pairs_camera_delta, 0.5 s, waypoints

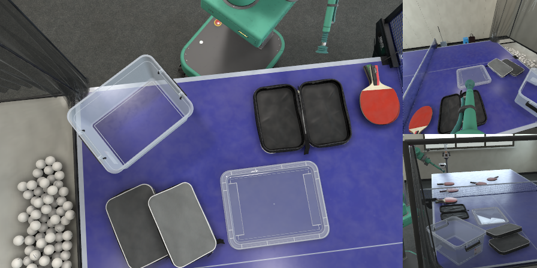R 326 -221 835, -3 90 44, -100 1 -9, 40. Camera 1244, 1 -18 -98

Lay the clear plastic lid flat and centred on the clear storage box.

position x=-5 y=+92 z=+49 rotation rx=+10.7 ry=+29.3 rz=+11.4
